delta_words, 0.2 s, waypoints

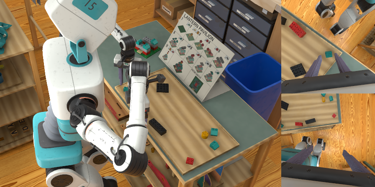R 19 1083 940, 0 100 0, 25 0 -97, 128. L -28 1341 1422, 0 100 0, -97 0 26, 55. Base. Camera 2146, 2 70 71, 100 -3 0

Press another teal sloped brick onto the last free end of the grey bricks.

R right 0 L down 3 tipaway 0 B500500500
